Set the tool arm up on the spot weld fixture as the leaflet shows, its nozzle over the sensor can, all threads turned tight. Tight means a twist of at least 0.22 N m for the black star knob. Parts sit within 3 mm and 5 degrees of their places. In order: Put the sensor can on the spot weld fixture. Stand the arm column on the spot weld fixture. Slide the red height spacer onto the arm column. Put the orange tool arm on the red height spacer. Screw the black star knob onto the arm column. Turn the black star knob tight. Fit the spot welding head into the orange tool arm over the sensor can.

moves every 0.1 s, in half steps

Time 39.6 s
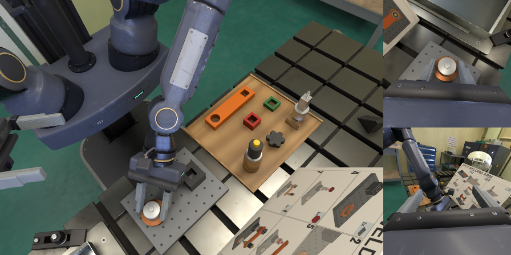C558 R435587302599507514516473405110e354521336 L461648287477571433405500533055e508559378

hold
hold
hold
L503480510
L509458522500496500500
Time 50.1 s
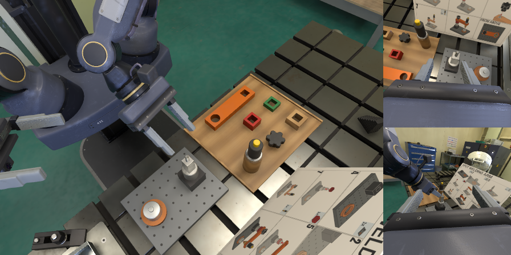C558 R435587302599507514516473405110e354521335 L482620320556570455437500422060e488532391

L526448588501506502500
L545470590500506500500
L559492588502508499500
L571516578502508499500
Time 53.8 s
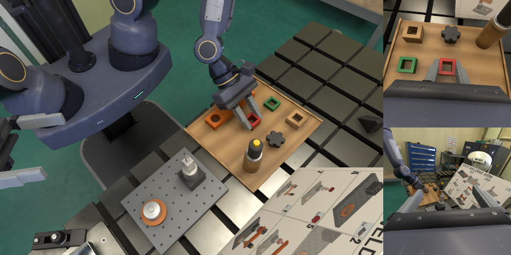C558 R435587302599507514516473405110e354521335 L526653346547571448426500433033e515546417

L501500502
hold
hold
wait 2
L497484499500508500500
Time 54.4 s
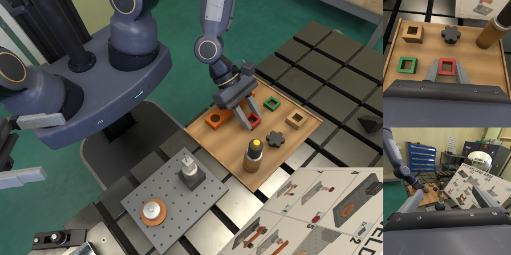C558 R435587302599507514516473405110e354521335 L526653346547571447425500433033e515547417

L493468498500516500500
L484452495500526500500
L474446489499534498500
L465446484499538498500
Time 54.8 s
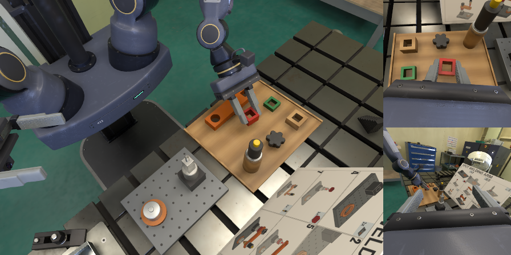C558 R435587302599507514516473405110e354521335 L522643344536571439414501450033e508539424

L460448479500540500500
L457450476501540502500
L454452475500542500500
L454456473500542500500
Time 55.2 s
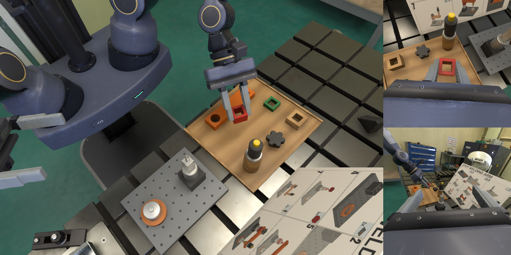C558 R435587302599507514516473405110e354521335 L513634339517571432403501477033e501533430

L455460470500540500500
L454462466498540501500
L451462465498540501500
L453464465500540500500
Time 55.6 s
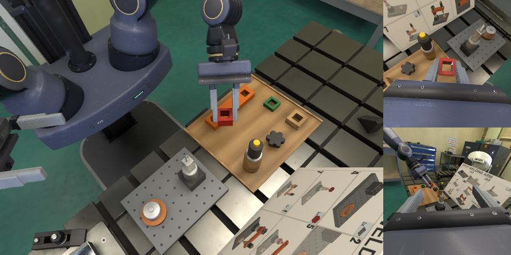C558 R435587302599507514516473405110e354521335 L504626332496571430400500506033e500533432

L452464463500540500500
L454468460500540500500
L453470458498540501500
L456474460498540501500
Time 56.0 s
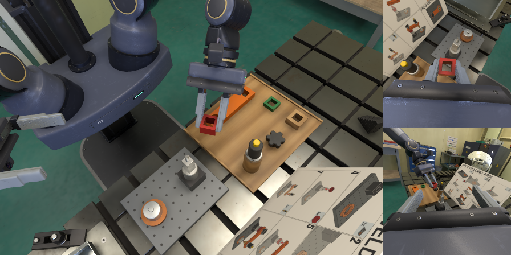C558 R435587302599507514516473405110e354521335 L494620323476571434406500534033e502534428

L459476458500540500500e533526466
L459478456500540500500
L463482457500536500500
L467486462500532500500
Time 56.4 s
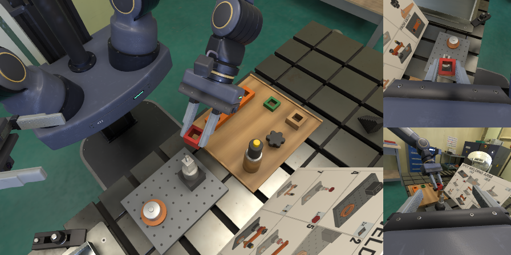C558 R435587302599507514516473405110e354521335 L487616314459571443419500559033e509540420

L473490467500528500500
L479498473498524501500
L484502476498520501500
L488508483500516500500
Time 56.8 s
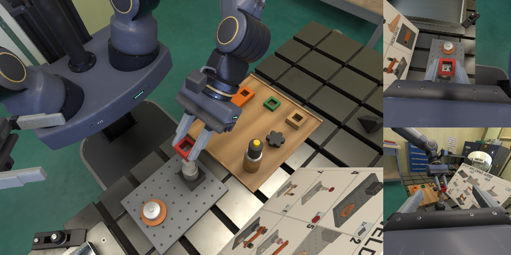C558 R435587302599507514516473405110e354521336 L483616308450571450430501571033e513545411

L491510490500512500500
L495506497500506500500
L498502501
hold
hold
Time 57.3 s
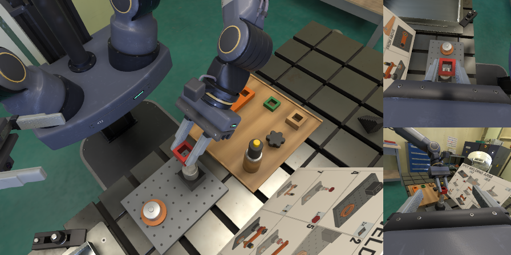C558 R435587302599507514516473405110e354521336 L482617307448571453433500574033e514547408

L501510502
L501524502
L501528502
L499524503
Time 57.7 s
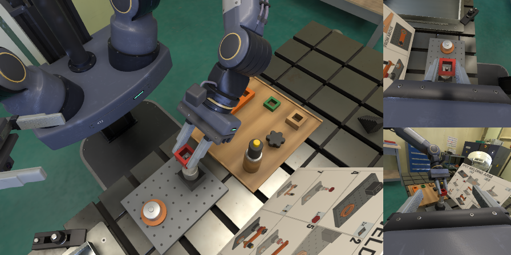C558 R435587302599507514516473405110e354521336 L482621307448571453433500574033e515549407

L499514503
L499508503
L501508502
L501508502
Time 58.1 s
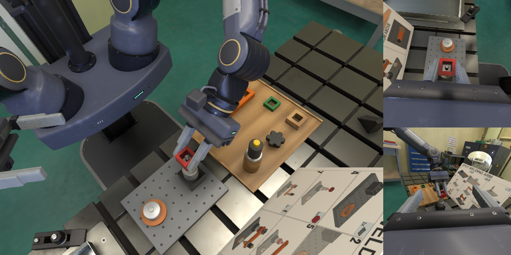C558 R435587302599507514516473405110e354521336 L482624308448571453433500574033e516550407

L499506503
hold
hold
hold
L500510500
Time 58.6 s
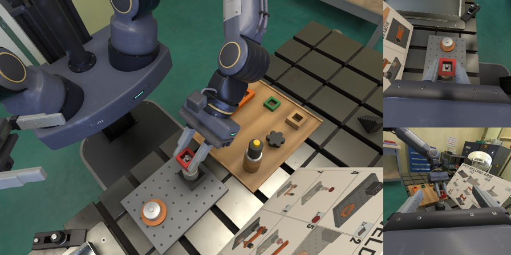C558 R435587302599507514516473405110e354521336 L482625308448571453433500574033e516550406

L500522500
L500532500
L499530503e515524495
L499528503e513522496
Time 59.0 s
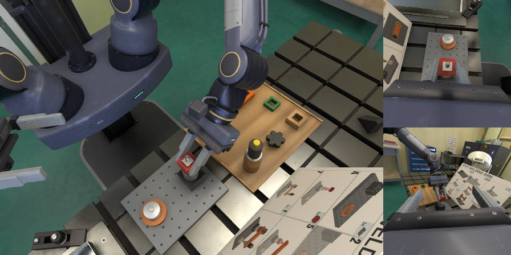C558 R435587302599507514516473405110e354521336 L482631308448571453433500574033e518554405

L501520502500500500521
L499510503
hold
hold
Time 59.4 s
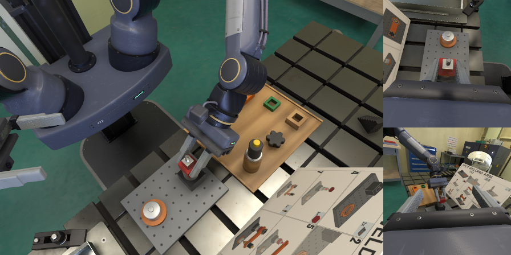C558 R435587302599507514516473405110e354521336 L482634308448571453433500574040e519556404

hold
hold
hold
hold
L506478506
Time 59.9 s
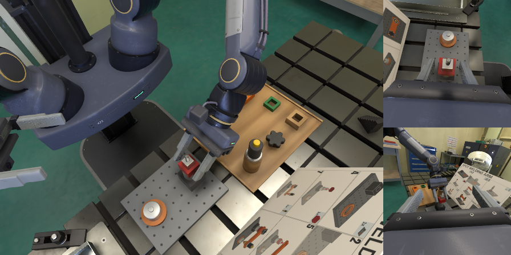C558 R435587302599507514516473405110e354521336 L482634308448571453433500574054e519556404

L513456515
L528444535
L541444556500500500514
L551458576
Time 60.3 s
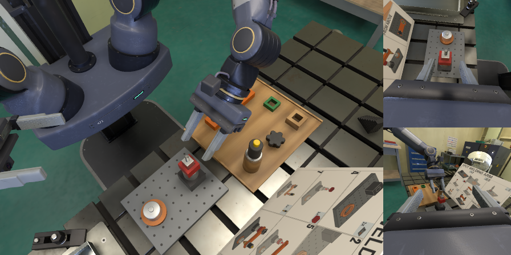C558 R435587302599507514516473405110e354521336 L489623316448571453433500574054e517549414

L554478584
L556496589e494492575
L557506593502500499500e492496574
L557514595e490498568
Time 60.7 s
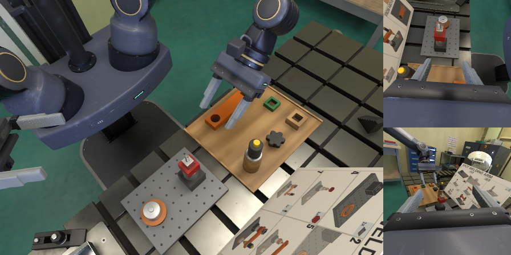C558 R435587302599507514516473405110e354521335 L501622335449572453433500574068e515546430

L555520594e490500562
L552526592e490502556
L551532593501500497500e493506550
L547538590
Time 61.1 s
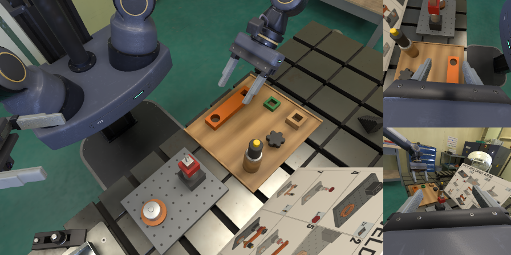C558 R435587302599507514516473405110e354521335 L512628354449572453432501574068e512547442

L546542584
L537546570
L528544556
L515538533
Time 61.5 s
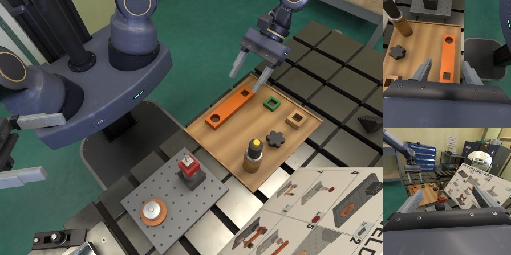C558 R436587302599507514516473405110e354521335 L519637368449572453433500574068e513550449

L505528515
L497516505502500499500
hold
hold
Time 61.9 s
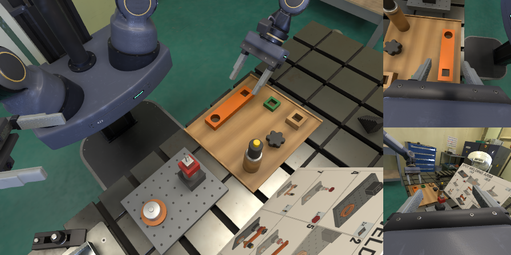C558 R436587302599507514516473405110e354521335 L519641369449573454433500574068e514552449

hold
L494518495
L488540489
L483550486501502497500
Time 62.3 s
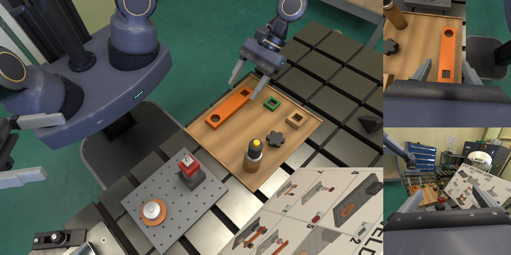C558 R436587302599507514516473405110e354521335 L518646367449573454433500574068e516554448

L484544488501502497485e521530493
L487534492
L490528495
L495514497
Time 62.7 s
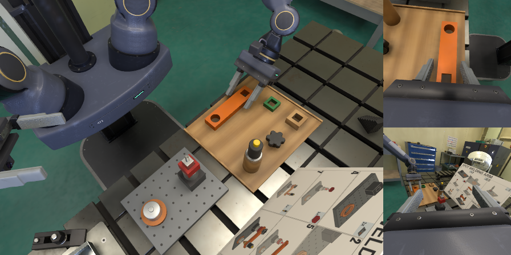C558 R436587302599507514516473405110e354521335 L516653365449573455433500574053e520560447

hold
hold
L500498500500500500460
L498498501500500500460
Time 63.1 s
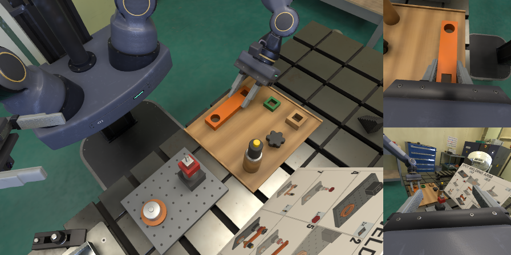C558 R435587302599507514516473405110e354521335 L516653365449573455433500574040e520560447

L498498501500500500460
hold
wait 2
L492476494
L481450485
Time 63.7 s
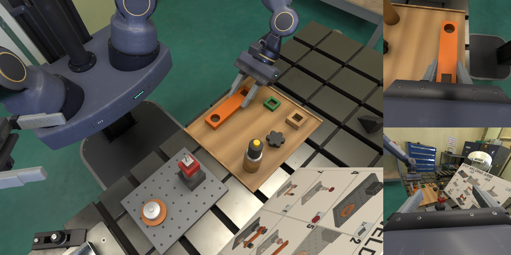C558 R436587302599507514516473405110e354521335 L515652365449573455433500574040e520559447

L464430465
L448424449
L440426437
L440432431e483468467
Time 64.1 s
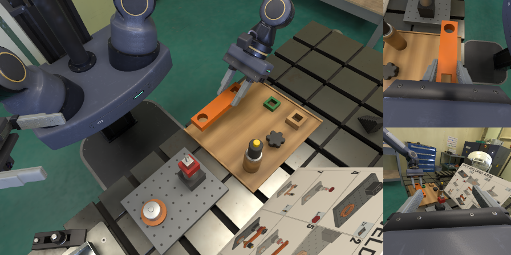C558 R435587302599507514516473405110e354521335 L506637355450574455433500574040e514549442

L440438423e490478463
L441440420e494482456
L442444418
L446448414
